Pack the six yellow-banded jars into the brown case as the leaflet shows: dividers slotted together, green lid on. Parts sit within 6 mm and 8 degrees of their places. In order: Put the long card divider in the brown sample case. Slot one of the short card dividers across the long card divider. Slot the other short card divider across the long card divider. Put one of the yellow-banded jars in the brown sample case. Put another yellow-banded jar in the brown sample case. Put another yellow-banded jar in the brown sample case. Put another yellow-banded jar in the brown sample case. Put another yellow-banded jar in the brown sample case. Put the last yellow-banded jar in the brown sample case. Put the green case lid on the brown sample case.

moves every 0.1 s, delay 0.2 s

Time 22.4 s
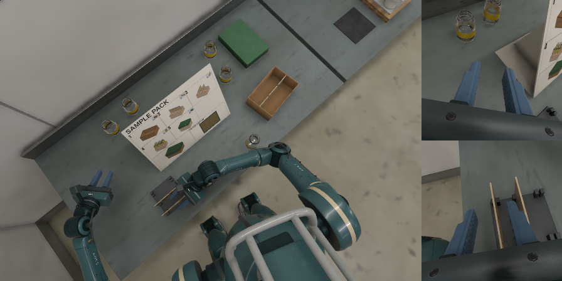C577 R461746242442564449434500575040e561738289 L399731270507559580600500492030e418719157

R484521485500500501500
R486521487
R489520490
R491519492e495507488
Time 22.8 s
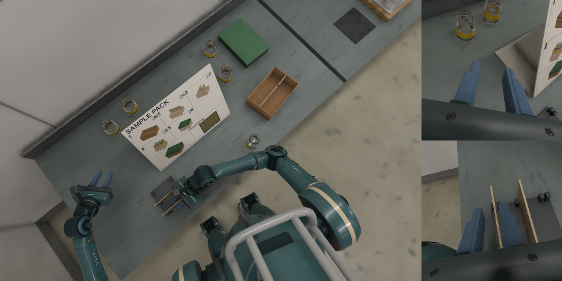C577 R456753237442563449434500575018e557741284 L399731270507559580600500492030e418719157

R493517494500500500500e496507489
R494515494
R497509497
R499503499
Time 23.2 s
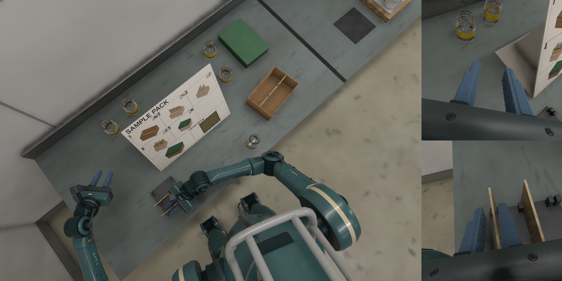C577 R452761234441563449434500575018e555744279 L399731270507559580600500492030e418719157

hold
hold
R500500500500500500482
hold
hold
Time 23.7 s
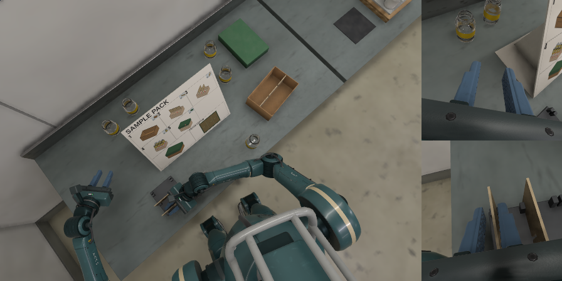C577 R452763233441563449434500575018e555744279 L399731270507559580600500492030e418719157

hold
hold
hold
R500498499
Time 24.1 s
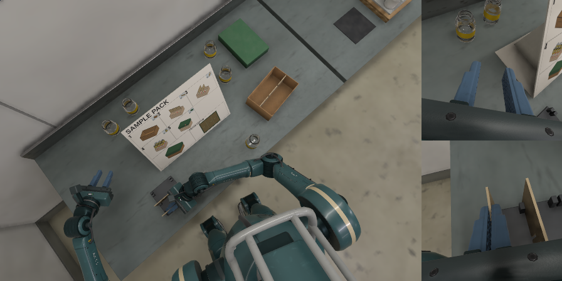C577 R451763234441563449434500576002e555744279 L399731270507559580600500492030e418719157

R500486500
R500472500
R501457501
R502450504
R509451514500503499500
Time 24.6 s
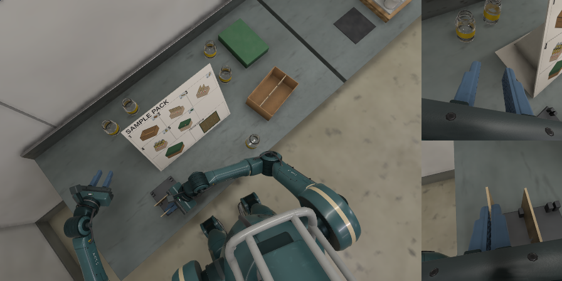C577 R452752234441563449434500575002e553741282 L399731270507559580600500492030e418719157

R517458525500507499500
R526474535499510499500
R532488542499512499500
R535498545500513499500e544504513
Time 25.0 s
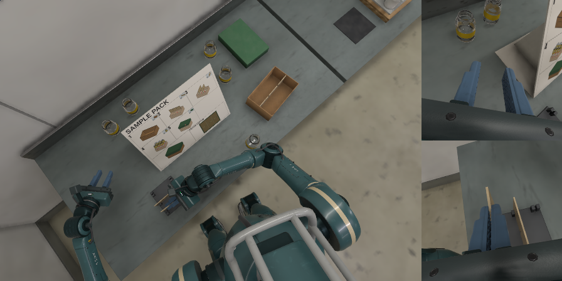C577 R459735243438564454441500581002e556735290 L399731270507559580600500492030e418719157

R535500546500513499500e546503510
R535501546500513499500e547500508
R535501547500513498500e547497507
R535502546500513498500
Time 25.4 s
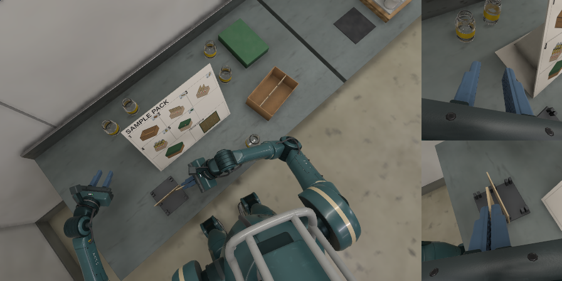C577 R474734262431564467458501591002e575736295 L399731270507559580600500492030e418719157

R535502546500512498500
R536501546500512499500
R536501546500513499500
R536501547501513498500
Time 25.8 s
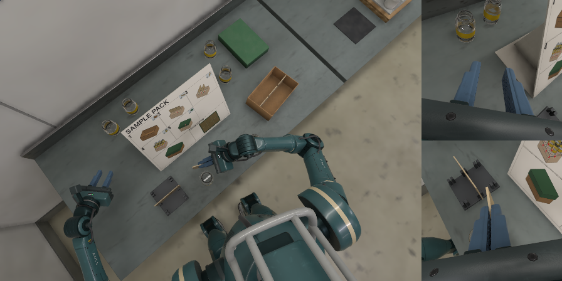C577 R489734282428566480475502597002e595733296 L399731270507559580600500492030e418719157

R536501546500513498500
R536501546500513499500
R537501546500513499500
R537501546501512498500
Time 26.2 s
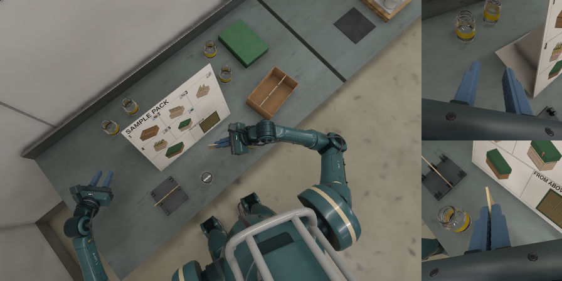C577 R504734302426567494494503600002e613726295 L399731270507559580600500492030e418719157

R536502546501512498500
R536503546500513498500
R537503546500513499500
R537503546500513499500
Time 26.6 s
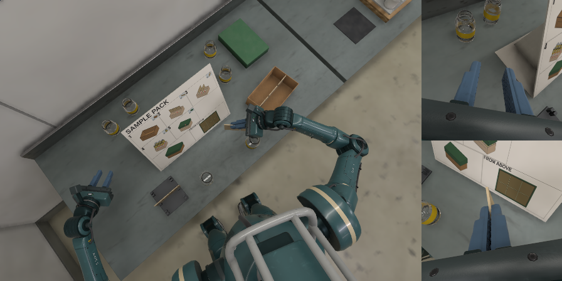C577 R519735322428569508513502599002e626719291 L399731270507559580600500492030e418719157

R537504545500513498500
R537504545500513498500
R538505546501513498500
R538505546501513499500e507495496
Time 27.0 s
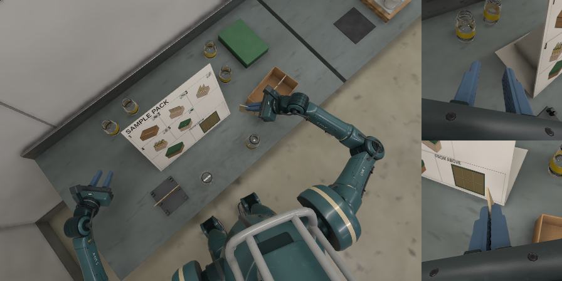C577 R535736341432570521532502595002e634712288 L399731270507559580600500492030e418719157

R537506545500513499500
R537506544500513498500
R537506544501513498500
R536507543501512498500
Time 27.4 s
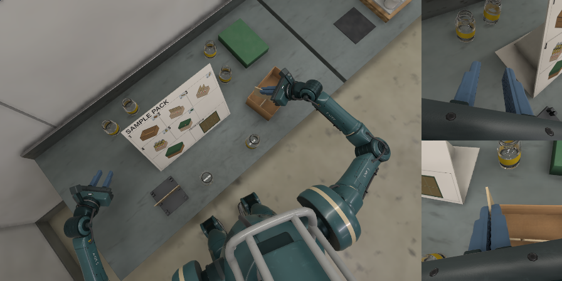C577 R551738361438571534549502587002e635710288 L399731270507559580600500492030e418719157

R533507539500511498500
R524505529500509499500
R515503518500506499500
R508501509
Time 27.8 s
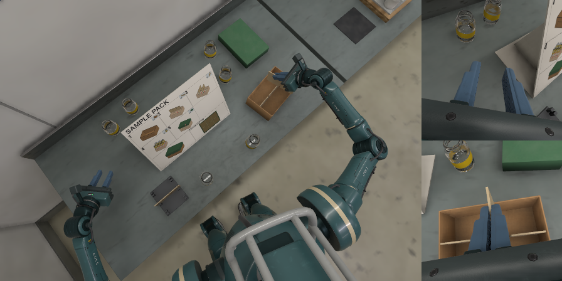C577 R564741377445572543562501578002e633711290 L399731270507559580600500492030e418719157

hold
hold
hold
R495503500501501500500
R491505500
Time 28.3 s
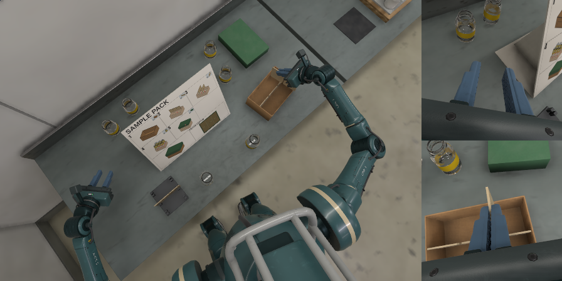C577 R566741380447572544564500577002e632711290 L399731270507559580600500492030e418719157

R492507500
R497507501
R499506501
R499503501
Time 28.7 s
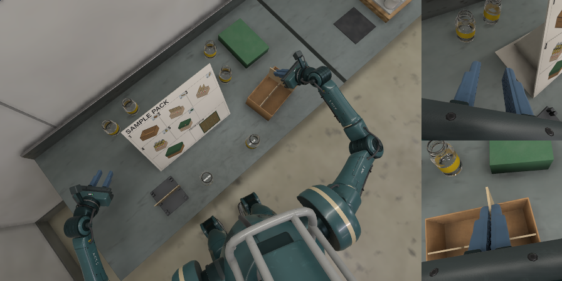C577 R564743380447572545565499576002e631713291 L399731270507559580600500492030e418719157

hold
R499500501
R499500501500500501500
R500501500501500502500
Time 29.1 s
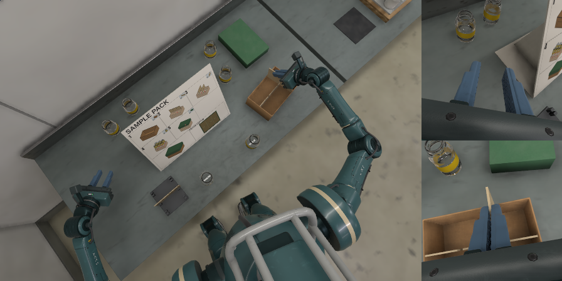C577 R563744380447572545565499576002e631713291 L399731270507559580600500492030e418719157

R501502499503500504500
R503503498505500505500
R503504497505500505500
R502505497504499505500
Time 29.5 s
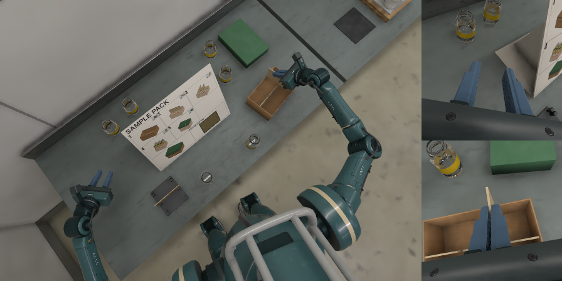C577 R563745380444568547565500576002e633714289 L399731270507559580600500492030e418719157

hold
R501501500501500501500
hold
hold
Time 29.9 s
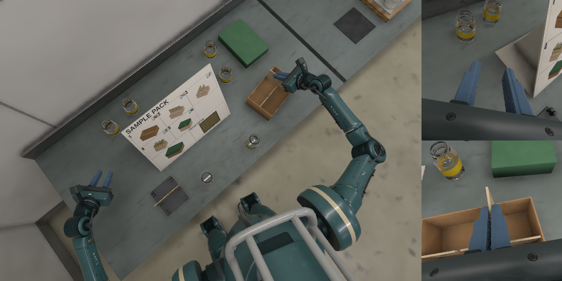C577 R564746379440563550564500577002e635715286 L399731270507559580600500492030e418719157

R500506499
R499511498499500500500
R499513498
R499512499
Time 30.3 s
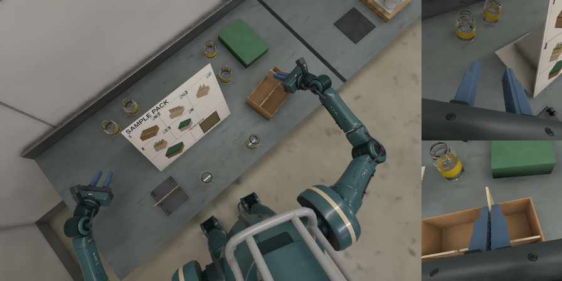C577 R564748379441563550564500576002e634715286 L399731270507559580600500492030e418719157

R500510499
R500508500
R499507499
R499507499
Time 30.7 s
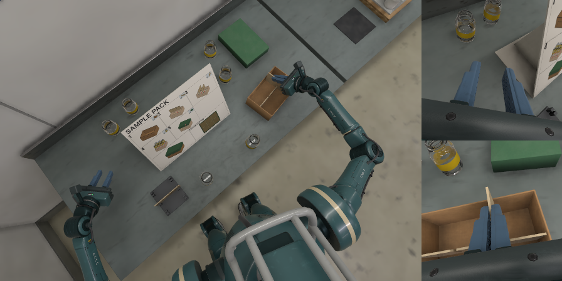C577 R564752379441563550565500576002e634717286 L399731270507559580600500492030e418719157

R499510499
R500513499
R500515499
R500513500
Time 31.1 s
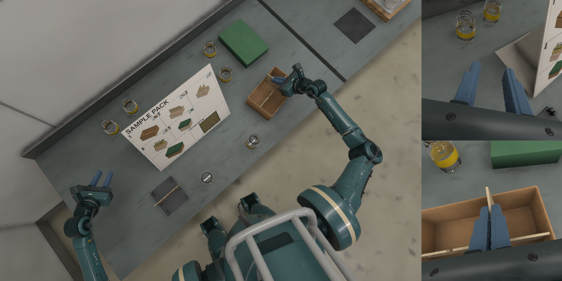C577 R564756378441563550565500576002e633719285 L399731270507559580600500492030e418719157

R500510500
R500506500
R500503500
R500501500
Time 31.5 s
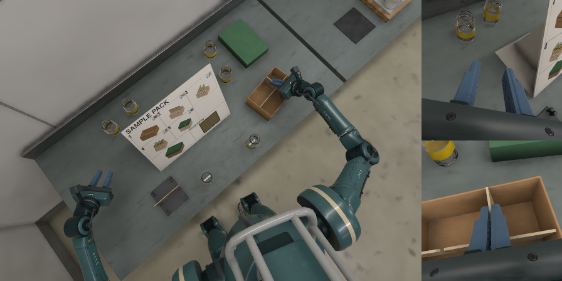C577 R564761378441563550565500576002e632721285 L399731270507559580600500492030e418719157

hold
hold
R500500500500500500514
hold
hold
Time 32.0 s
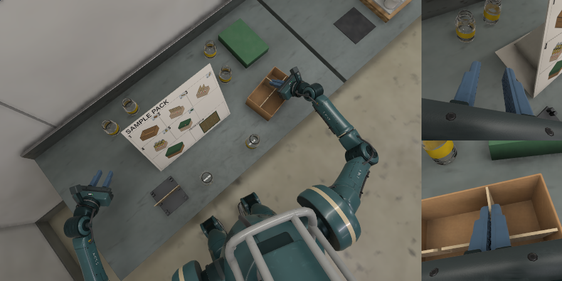C577 R564762378441563550565500576002e632721285 L399731270507559580600500492030e418719157

hold
hold
hold
hold
